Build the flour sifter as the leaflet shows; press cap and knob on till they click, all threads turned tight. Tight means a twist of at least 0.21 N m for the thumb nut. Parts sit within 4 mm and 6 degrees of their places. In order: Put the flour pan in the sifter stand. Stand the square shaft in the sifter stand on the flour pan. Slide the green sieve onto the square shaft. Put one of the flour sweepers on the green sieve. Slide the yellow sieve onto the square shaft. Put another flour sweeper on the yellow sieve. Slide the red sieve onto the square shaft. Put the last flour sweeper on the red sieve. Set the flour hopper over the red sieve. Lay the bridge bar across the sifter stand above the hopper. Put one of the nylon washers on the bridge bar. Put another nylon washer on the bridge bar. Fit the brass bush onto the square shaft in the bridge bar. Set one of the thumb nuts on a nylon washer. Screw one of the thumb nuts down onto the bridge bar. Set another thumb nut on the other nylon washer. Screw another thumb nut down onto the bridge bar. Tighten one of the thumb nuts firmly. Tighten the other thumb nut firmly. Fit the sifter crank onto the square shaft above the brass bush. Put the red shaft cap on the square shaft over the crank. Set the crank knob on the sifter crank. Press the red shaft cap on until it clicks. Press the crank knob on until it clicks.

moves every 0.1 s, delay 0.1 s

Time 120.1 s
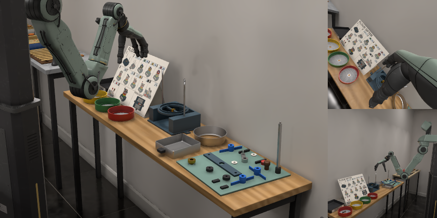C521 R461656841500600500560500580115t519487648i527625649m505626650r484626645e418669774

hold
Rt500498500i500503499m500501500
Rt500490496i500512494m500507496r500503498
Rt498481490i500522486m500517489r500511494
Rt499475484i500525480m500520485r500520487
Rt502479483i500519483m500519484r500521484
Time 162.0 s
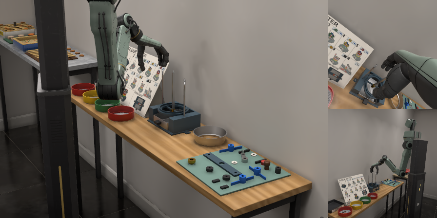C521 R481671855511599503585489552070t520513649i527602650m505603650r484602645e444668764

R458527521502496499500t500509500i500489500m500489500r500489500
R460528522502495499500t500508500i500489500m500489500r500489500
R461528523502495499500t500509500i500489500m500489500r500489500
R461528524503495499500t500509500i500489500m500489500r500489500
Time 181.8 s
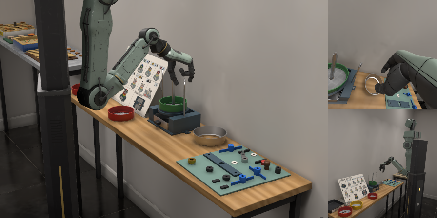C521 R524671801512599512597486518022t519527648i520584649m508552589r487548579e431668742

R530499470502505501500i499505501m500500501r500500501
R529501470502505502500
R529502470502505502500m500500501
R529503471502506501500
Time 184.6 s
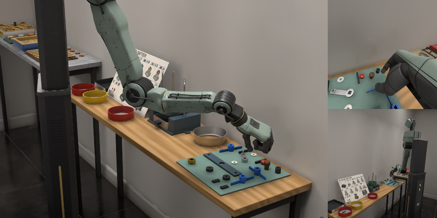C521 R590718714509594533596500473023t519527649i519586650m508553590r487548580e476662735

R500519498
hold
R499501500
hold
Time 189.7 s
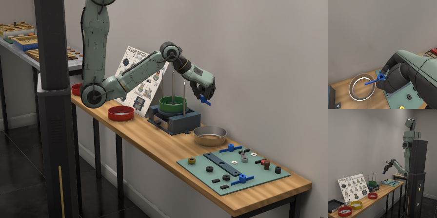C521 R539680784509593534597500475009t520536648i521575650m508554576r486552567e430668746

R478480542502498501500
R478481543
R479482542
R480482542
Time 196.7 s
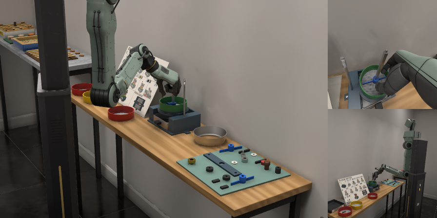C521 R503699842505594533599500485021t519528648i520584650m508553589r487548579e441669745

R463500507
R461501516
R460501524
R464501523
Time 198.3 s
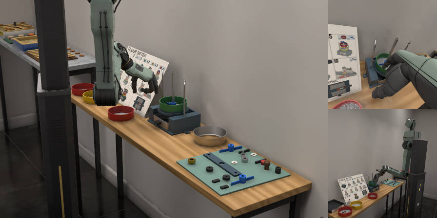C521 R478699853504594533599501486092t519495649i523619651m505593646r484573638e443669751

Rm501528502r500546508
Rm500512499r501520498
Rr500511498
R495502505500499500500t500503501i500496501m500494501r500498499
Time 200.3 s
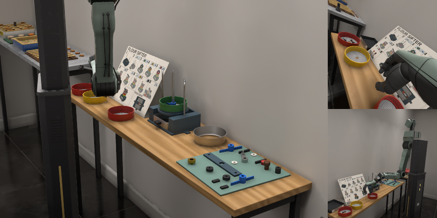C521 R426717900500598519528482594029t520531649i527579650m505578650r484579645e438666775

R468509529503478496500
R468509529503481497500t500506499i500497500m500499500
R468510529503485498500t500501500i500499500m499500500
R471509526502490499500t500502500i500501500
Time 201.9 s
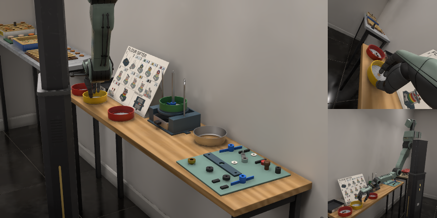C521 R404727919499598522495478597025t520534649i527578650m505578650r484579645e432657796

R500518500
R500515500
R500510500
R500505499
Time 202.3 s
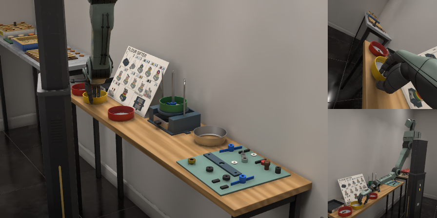C521 R404734919499598522495478597025t520534649i527578650m505579650r484579645e431656799

hold
hold
Rt500503500i500497500m500497500r500497500
Rt500505500i500495500m500495500r500495500
Ri500495500r500495500
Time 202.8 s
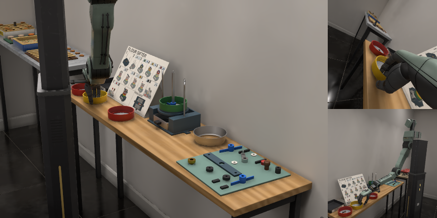C521 R404734919499598522495478597020t520537649i527576650m505576650r484577645e431656799

Rt500504500i500495500m500495500r500495500
Rt500504500i500495500m500495500r500495500
Rt500504500i500495500m500495500r500495500
Rt500504500i500494500m500495500r500495500
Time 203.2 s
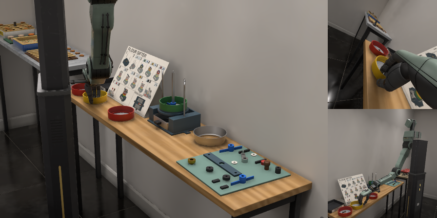C521 R404734919499598522495478597009t520542649i527570650m505570650r484570646e431656799

Rt500504500i500501500m500495500r500495500
Rt499504500i500502500m500495500r500495500
Rt499504500m500495500r500499500
Rt500508497i500492498m500499499r500498499
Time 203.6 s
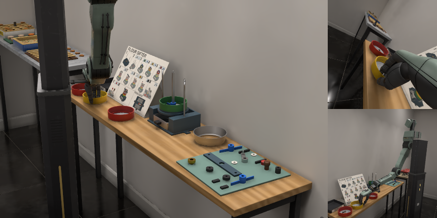C521 R404734919499598522495478597003t520545649i527570650m505564650r484566646e431656799

Rt502517493i500486496m500497498r500496498
Rt503522490i499484494m500496496
Rm500496498
Rt502522491i499485494
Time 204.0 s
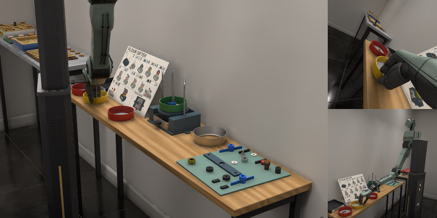C521 R404734919499598522495478597000t520548647i527566650m505562648r484565645e431656799

Ri500486495
Rm501496498
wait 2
R500494500
R500488500
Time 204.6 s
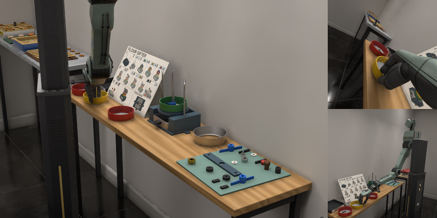C521 R404734919499598522495478597000t520548648i527566650m506562648r484565645e431656798

R500487500
R500489499
R500493499t501524490i499483493m500495498r501496498
R500497500t502527488i499481492m500494497r501495498
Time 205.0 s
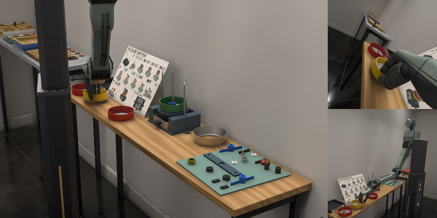C521 R404729919499598522495478597000t520548648i527567650m506562648r484566645e431657797

R500499501501500500500t502530486i499479491
hold
hold
hold
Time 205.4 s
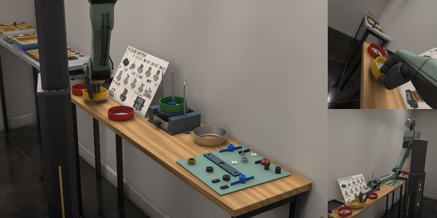C521 R404728919498597523495477597000t521548648i529566650m505562648r484566645e431657797

hold
R505488496
R510477491500502500500
R517470485500505500500
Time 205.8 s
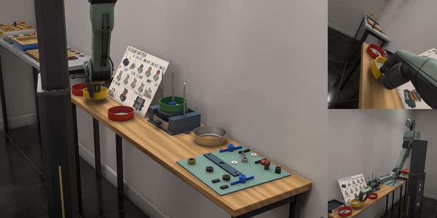C521 R406724918499597522496477597000t521548648i529566650m505562648r484566646e433659793

R523467481501507500500
R528465477501510499500
R532463475500513499500
R535461472500516500500
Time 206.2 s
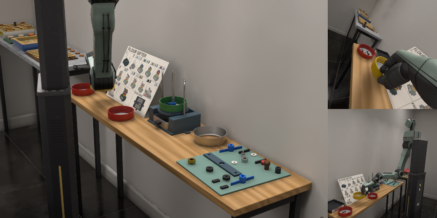C521 R418708908502597523510476597000t521548648i529566650m505562648r484566646e436664781

R537460470501518500500
R538460469501520499500
R539461469500521499500
R539462469500522498500
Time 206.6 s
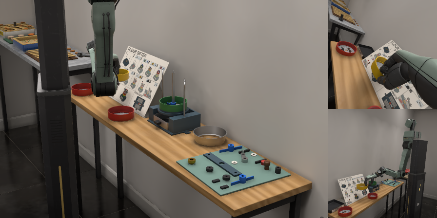C521 R434691894509597523537475590000t521548648i529566650m505562648r484566646e439667771

R540463468500523498500t500530487r501494497
R541463468500523499500
R542464468500523499500
R542465468499522498500
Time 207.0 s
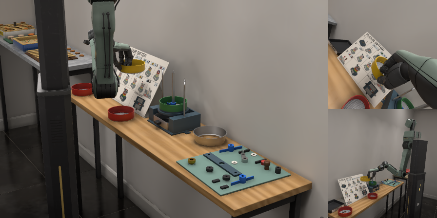C521 R452675880517597520564474572000t521548648i529566650m505562648r485566645e440667768

R542465467499522498500
R543467466499521498500
R544469466499519498500
R545472465500518498500
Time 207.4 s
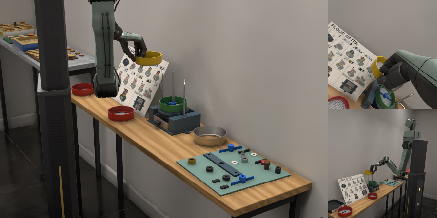C521 R471661865523596514582473550000t521548648i529566650m505562648r485566645e441667771

R546476464500516499500t500529486i497478490r500495498
R543485466499512499500
R538495470499508499500
R529507477499505498500
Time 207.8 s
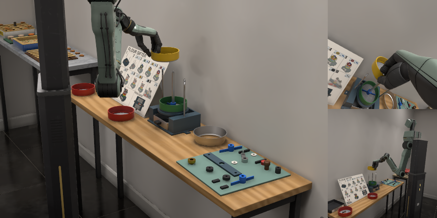C521 R489654850525596510590473534000t520548648i527566650m505562648r484566645e444667768

R519518485
R510522492
R504520497
R501513499
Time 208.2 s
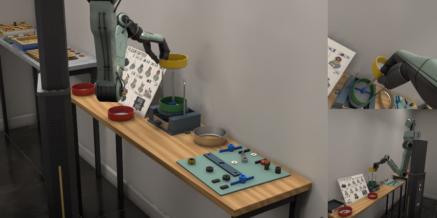C521 R494662846526596509590472533000t520548648i527566650m505562648r484565645e444668759

hold
R500501500
hold
hold
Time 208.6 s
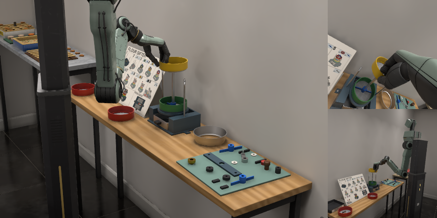C521 R495664845527596509590472533000t520548648i527566650m505562648r484565645e444668758

hold
hold
R500503501500500501500t500528487m501493496
R500507502500500502500
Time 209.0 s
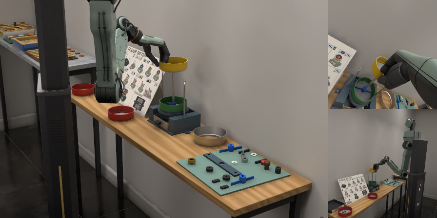C521 R494664846526596508590473533000t520548648i527566650m505562648r484565645e444668758

R500509502
R500510500
R500510499
R500509499
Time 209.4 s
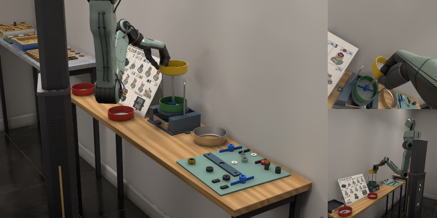C521 R494669846525597508591474533000t520548648i527566650m506562648r484565645e444669756

R500506500
hold
hold
hold
hold
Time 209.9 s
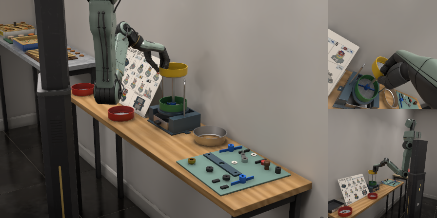C521 R494671846525597508591474533000t520548648i527566650m506562648r484565645e444669755

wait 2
R500510500
R500522500t499527488m500494497
R500529499
R500530499
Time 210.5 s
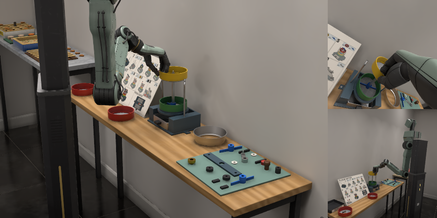C521 R495679846525597508591474533000t520548648i527566650m506562648r484565645e443669751

R500531499
R500532499
R500532500
R500531500
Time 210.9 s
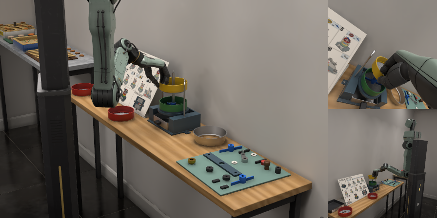C521 R495693846525597508591474533000t520548648i527566650m506562648r484565645e442669745

R500526500
R500520499
R499511499
hold
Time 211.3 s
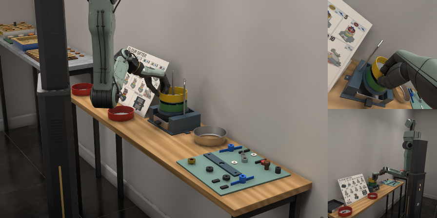C521 R495702846525597508591474533000t520548648i527566650m506562648r484565645e442668743

hold
hold
hold
hold
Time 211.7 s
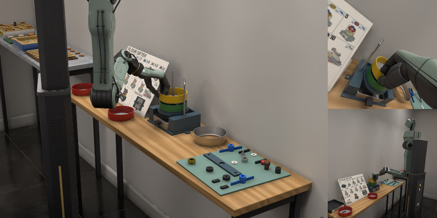C521 R494702846525597508591474533000t520548648i527566650m506562648r484565645e442668743

hold
R501503500501500500500
R501506501
R500506500
R500505500t498527487i499477489
R500503500
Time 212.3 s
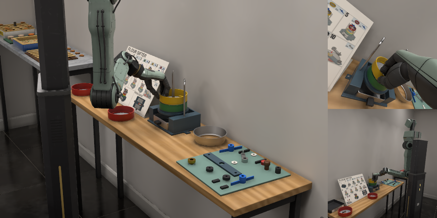C521 R495704846525596509591474533000t520548648i527566650m506562648r484565645e442668742

hold
hold
hold
R500500501
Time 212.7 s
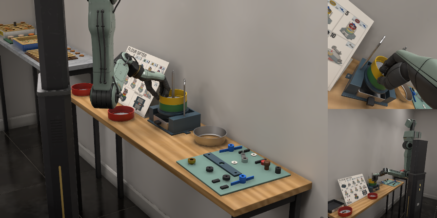C521 R495705846525596509591474532000t520547648i530565650m506561648r484566645e442668742

hold
hold
R500500499
R500500498
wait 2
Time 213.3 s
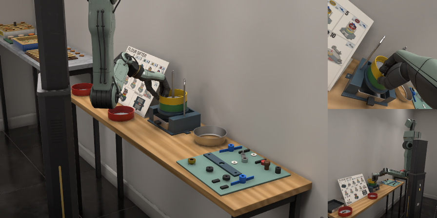C521 R495705846525596509591474533000t520547648i530565650m506561648r484566645e442668742

hold
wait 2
R500500498
R501500497
hold
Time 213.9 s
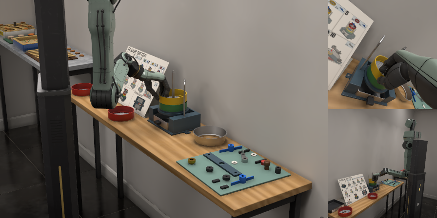C521 R495705845525596509591474533000t520547648i530565650m506561648r484566646e442668741

hold
hold
Rt498528488r501493497
hold
hold
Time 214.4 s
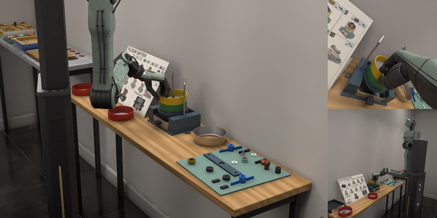C521 R495705845525596509591474533000t520547648i530565650m506561648r485566646e442668741

Rt499515495i497489496m500497499r500497499
Rt500501500i500501500m500499500r499500500
Rt500499500m500501500r500501500
Ri501501500
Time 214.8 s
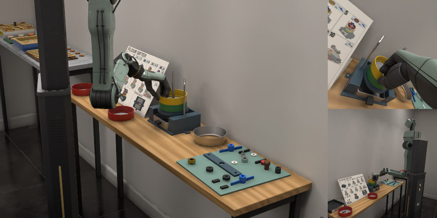C521 R495705845525596509591474533000t521545648i530567650m506562649r484567646e442668741

Rt500500499m500501499r500501500
Rt500500499i500500499m500501499r500501500
Rt500496499i501505499m500505500r500506500
Rt499492500i500508499m500509501r500507499
Ri498508500m500509502
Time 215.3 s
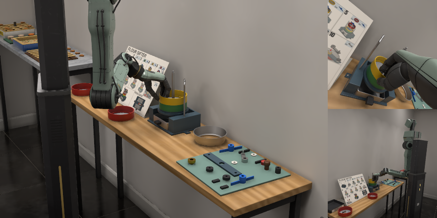C521 R495705845525596509591474533006t521542647i530569649m506566648r484571646e442668741

Rt499497501i497504501
R500494500i498500501m500503501
R500484500
R500475499
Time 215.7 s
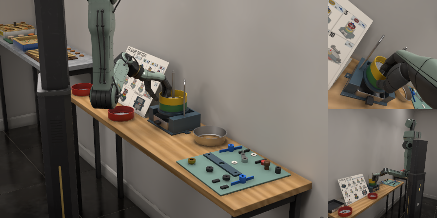C521 R495703845525596509591474533018t519537648i528575650m506574650r484575645e442668741

R500471497
R499477491
R498489482
R498501475
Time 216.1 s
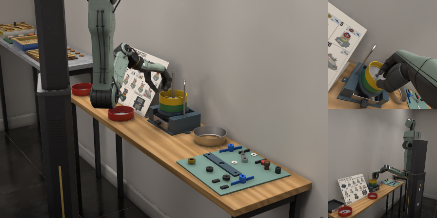C521 R494692842525596510591474533018t519538649i527574650m506574650r484575645e441668739

R499510473
R499511480
R499506491
hold
